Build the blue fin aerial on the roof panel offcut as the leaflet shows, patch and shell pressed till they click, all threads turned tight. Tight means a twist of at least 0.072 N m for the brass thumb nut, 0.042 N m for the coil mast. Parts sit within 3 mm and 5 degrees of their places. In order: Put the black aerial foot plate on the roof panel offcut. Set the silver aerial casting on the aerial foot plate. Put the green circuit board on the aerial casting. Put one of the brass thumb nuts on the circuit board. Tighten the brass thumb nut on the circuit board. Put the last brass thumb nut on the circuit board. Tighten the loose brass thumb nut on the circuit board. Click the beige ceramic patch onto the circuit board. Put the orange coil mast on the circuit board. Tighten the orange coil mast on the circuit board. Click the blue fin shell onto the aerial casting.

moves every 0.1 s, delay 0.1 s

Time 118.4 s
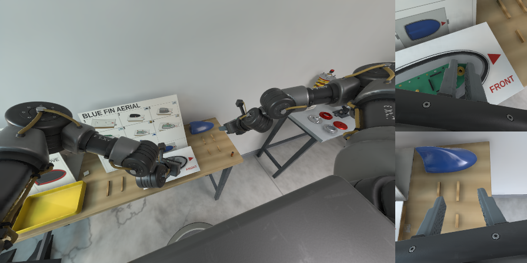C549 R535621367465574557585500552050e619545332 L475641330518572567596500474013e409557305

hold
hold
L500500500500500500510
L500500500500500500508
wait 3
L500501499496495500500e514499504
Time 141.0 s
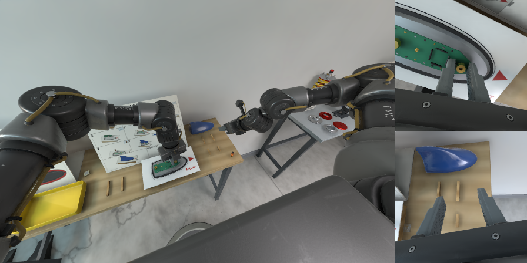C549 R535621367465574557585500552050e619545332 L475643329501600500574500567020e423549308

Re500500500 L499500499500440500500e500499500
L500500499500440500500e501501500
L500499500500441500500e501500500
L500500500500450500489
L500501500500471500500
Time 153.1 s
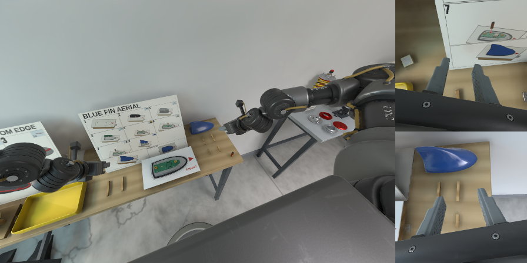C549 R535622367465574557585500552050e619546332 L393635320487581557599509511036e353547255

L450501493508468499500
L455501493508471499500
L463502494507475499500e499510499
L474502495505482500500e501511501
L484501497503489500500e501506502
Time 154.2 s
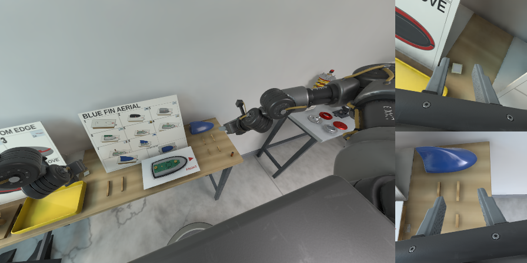C549 R535621367465574557585500552050e619546332 L367636316457573553577500564036e351550251

L497516503
L497523505
L496526506
L495525506500500500500
L496520504
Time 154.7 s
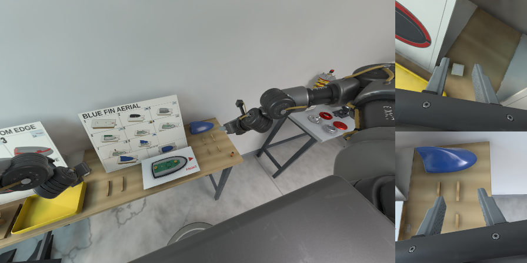C549 R535621367465574557585500552050e619546332 L366645318456573552576500564036e351557252

L498515502e502506502
L499511501500500500500
L499508502
hold
hold
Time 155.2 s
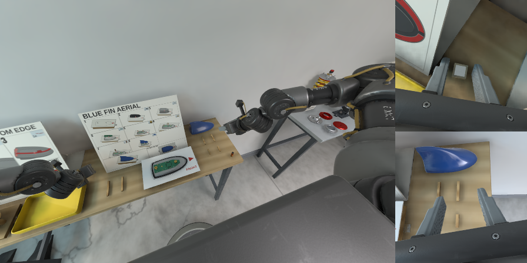C549 R535622367465574557585500552050e619546332 L364653320456573552576500565036e352561253

hold
L500500500500500500476
hold
hold
hold
hold
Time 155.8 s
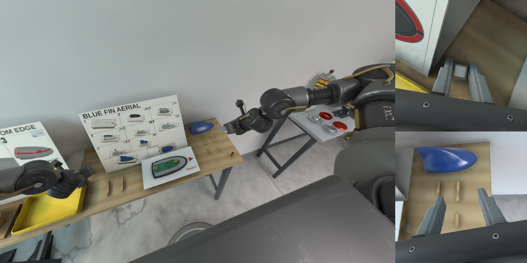C549 R535622367465574557585500552050e619546332 L364653320456573552576500565021e352561253

hold
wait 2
L501495499
L501490500500501500500
L502485504500506500500
L505485508500513501500
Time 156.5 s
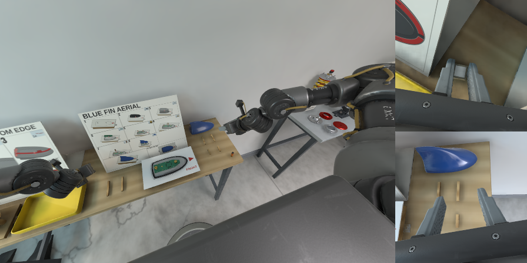C549 R535622367465574557585500552050e619546332 L365651320457573552577500563020e352560252

L512492511501522501500e488500471
L519497512502530501500e488510463
L528495504503534500500
L538489495503533499500e491506464
L547484487502530499500e494502472
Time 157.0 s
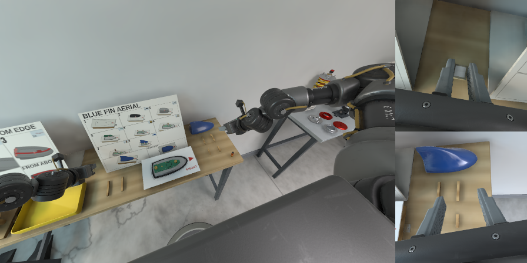C549 R535621367465574557585500552050e620546332 L375646324484572568597501523020e347560239

L552481485500528499500
L555483493499527499500
L556488503499527499500
L555494513499527499500
L556497520499527499500e512496543
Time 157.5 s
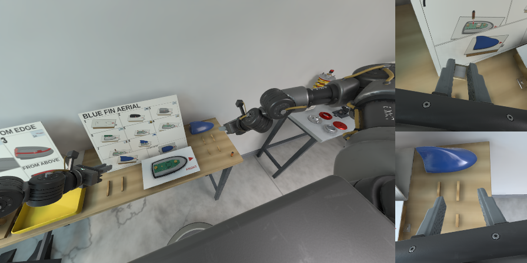C549 R535621367465574557585500552050e619546332 L404638322522571566595499469020e347559238

L554499523499525500500e515495548
L554499523500524501500e519497549
L554500519500523501500e522499547
L554501513500523501500e523498544
L555500507500523501500
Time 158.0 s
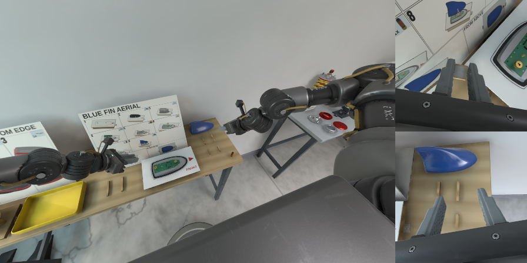C549 R535622367465574557585500552050e619546332 L430639332545572552576500435020e354558258

L556500500500522501500
L555500492500521501500
L554500487500520500500
L547500486500517500500
L537500487499513500500e521497522
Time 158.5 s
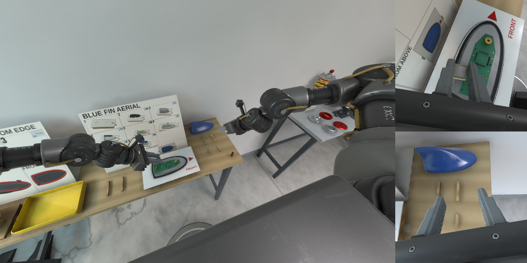C549 R535622367465574557585500552050e619546332 L458638330561573532546501411020e367558277

L526500490499509500500
L516500494500506500500
L507500497
hold
hold
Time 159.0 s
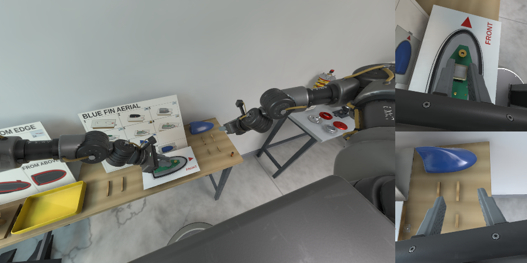C549 R535622367465574557585500552050e619546332 L468639326564573524534501406020e375558285

hold
hold
L500502500
L500504500
L500505500
L500505500
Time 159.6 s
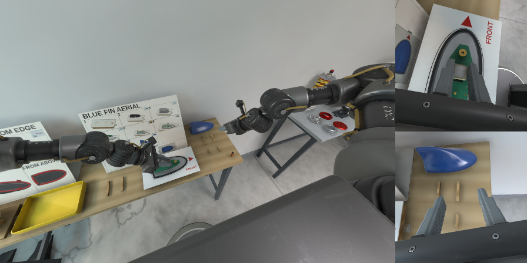C549 R535622367465574557585500552050e619546332 L468640326564573524534500406020e375559285

L500505500
L500505500
L500500500
hold
hold
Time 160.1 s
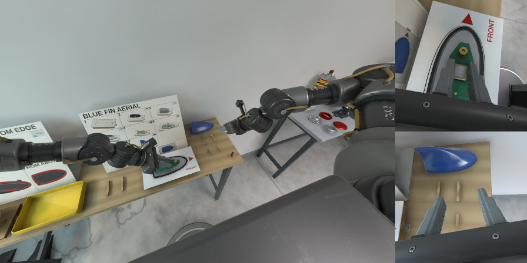C548 R535621367465574557585500552050e619546332 L468641326564573524534500406020e375560285

hold
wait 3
L500501500
L500503500
L500504500
L500506500
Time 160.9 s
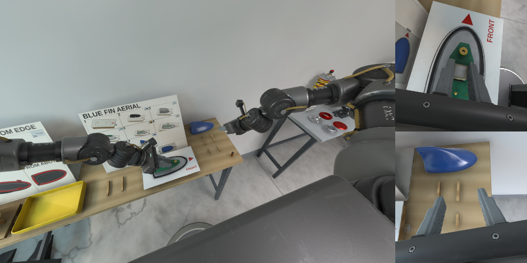C548 R535621367465574557585500552050e619546332 L468641326564573524534501406020e375560285

L500508500
L500509500
L500511500
L500510500
L500511500
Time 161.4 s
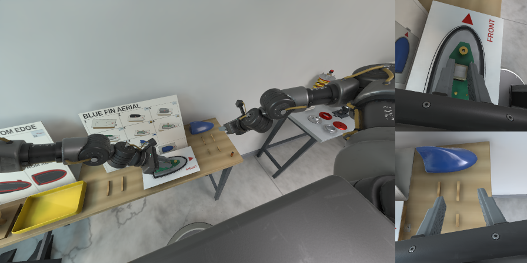C548 R535621367465574557585500552050e619546332 L468642327565572524534501406020e374561285

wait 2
L500508500
L500506500
L500503500
L500501500
L500500500
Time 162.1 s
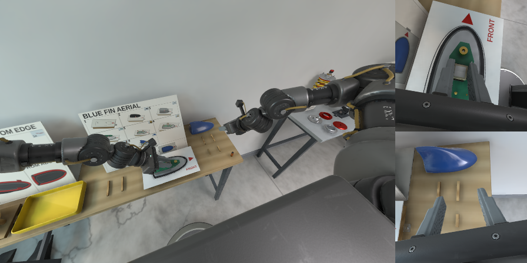C549 R535621367465574557585500552050e619546332 L468641326565572524534501406020e374561284

L500499500
hold
L500498500
hold
hold
L500500500
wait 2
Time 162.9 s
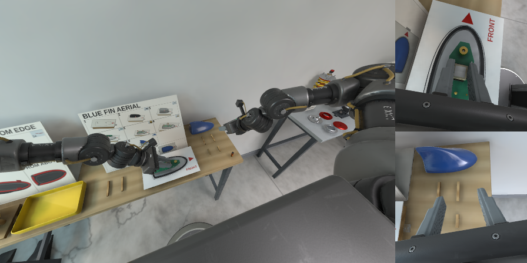C549 R535621367465574557585500552050e619546332 L468642326564573524534500406020e375560284

hold
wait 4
L500500500500500500510
L500500500500500500508
hold
hold
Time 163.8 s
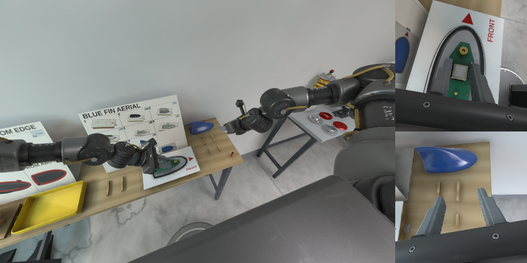C549 R535622367465574557585500552050e619546332 L468642326564573524534500406030e375561284

hold
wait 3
R500501498499498499500 L500494500
R501503496498495498497 L498487500500499501500
R502507493496489496500 L489482500500494501500
R504511490493484493500 L478481499499488501500
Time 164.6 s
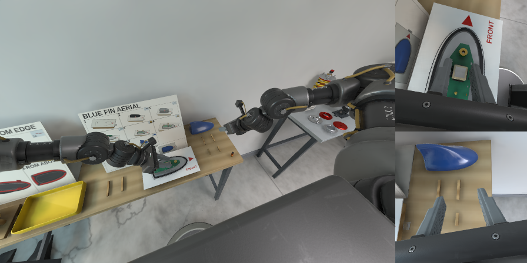C549 R535622366464576555584500555050e620546331 L468639326564573524535501406028e374559284

R505513485491479490495 L461484499499481501500
R506515481491476488491 L449488498499475500500
R507516479491474486500 L441490498499472500500e468490461
R509516478491473484497e487491510 L441490497499471501500e473489463
R511516479491473483500e481489514 L441490497499471501500e476488463
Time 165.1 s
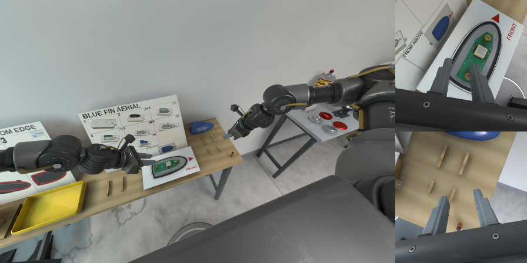C549 R538629358464589529557497582038e621545331 L447631326551575543566500424028e361553270

R513516480492473483500e476490516 L441491496499471501500e479491464
R512515480494474482500 L441491495500472501500e482491466
R512514482495476482500 L441490493500472500500e485488468
R511512485496479484500 L440490491500471500500
R509509488497483487500 L443490490500471500500
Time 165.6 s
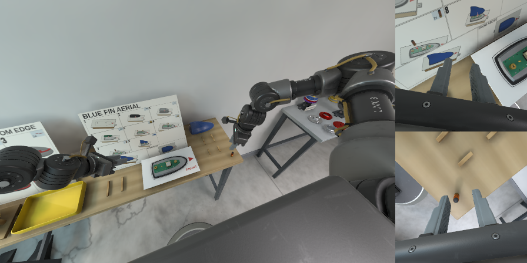C549 R544637348486599504511497599035e608541339 L416626323522575562594500467028e351547250

R507506492498488491500 L451490489501474501500
R505504495499492495500 L460491490501479501500
L472493492501485501500
R501500499500499499500 L482496495500490501500
R500500500 L492498497
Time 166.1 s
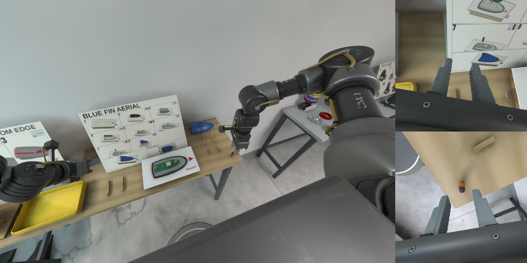C549 R547640344500600500491500600035e600540343 L393621318495574567600500508028e347543239

L498500499500499500500
hold
hold
R500503500500500500497
R500508501500500500493
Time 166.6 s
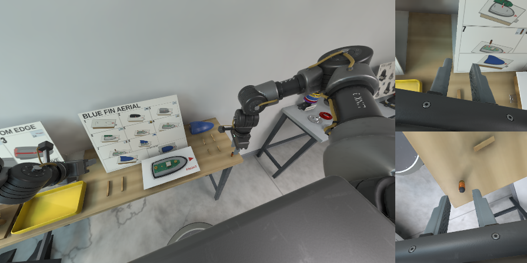C549 R547640344500600500491500600035e600540343 L391621317492574566599500512028e347543238

R500516501
R500520501
R500520500
R500516501
R500512500e502514500
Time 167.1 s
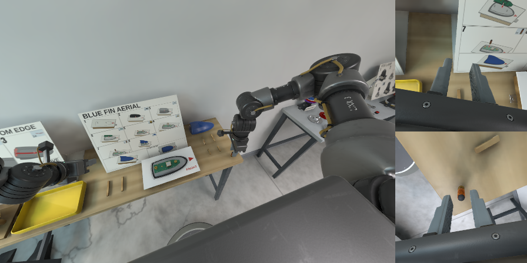C549 R547648344500600500491500600028e598546344 L391621317492574566599500512028e347543238

R500509499e504515499
Re503509499
R500501500
hold
hold
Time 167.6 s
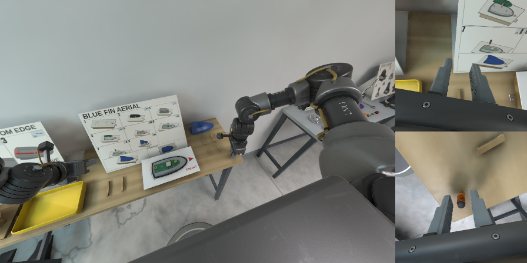C549 R547652344500600500491500600028e599551344 L391621317492574566599500512028e347543238

R500500500500500500480
R500500500
hold
hold
hold
hold
